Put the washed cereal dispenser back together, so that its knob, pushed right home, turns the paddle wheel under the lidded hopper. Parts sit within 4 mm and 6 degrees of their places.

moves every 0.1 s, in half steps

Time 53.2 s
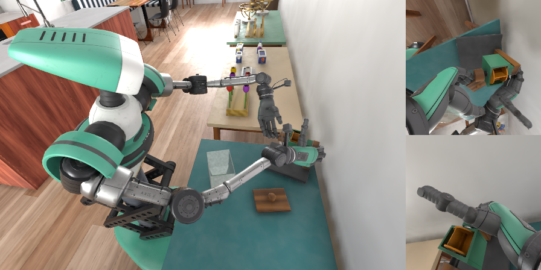C544 R593656389539548579590499456063t623515540i521592625m503592626r487591622l472580609e477638321 L565646403511515402501401485076t515498625i521405625m504408625r488408621l473407608e484633480

R483500530502488502500 L504494478493494491500i510509501
R483500532502486504500 L502494478493494489500
R483500532502486504500 L502494476493496489500i510510501
R483500532504488502500 L504494476491496491500
R483500530504490502500 L506494477491498491500i509511501
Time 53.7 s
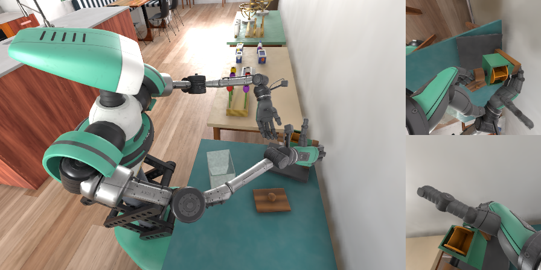C544 R593656390534548581592499462063t623515540i521593625m503593626r487592622l472580609e478636320 L563646401516516403501401484076t515498625i521406625m504408625r488408621l473407608e482633482

hold
Li510511502
Li510511502
Li510512502
R486500523 L511492489i510512501
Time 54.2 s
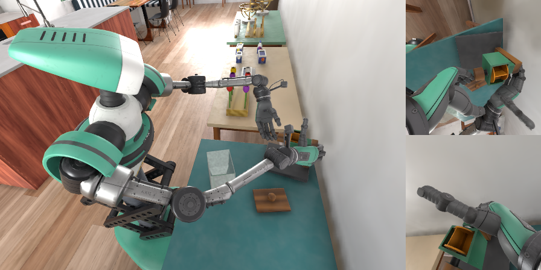C544 R592656390533547582593499463063t623515540i521593625m503593626r487592622l472580609e478635320 L563646400516516403502401484076t515498625i521407626m504408625r488408621l473407608e482633482

R492500521 L509492491
R497500516 L507492493
R501500514 L504490496
R505500512 L504490498i509511500
R507500507 L502492502
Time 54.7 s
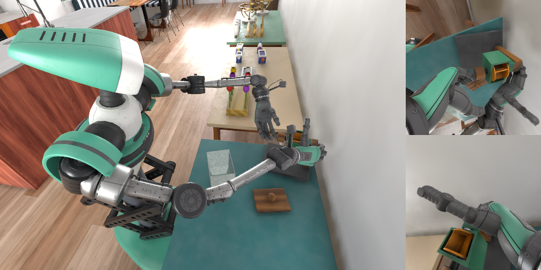C544 R594656390532547582593500464057t623515540i521587625m503587626r487587622l472580609e480633323 L562646401516514402500401486073t515498625i524412626m504408625r488408621l473407608e481634483

R501498494 L501492506i507506500
R492492473 L493484517i505503500
R480486452 L488478523i503498500
R469480438 L482474528i501496500
R467480441 L480478526i495493500e480484528
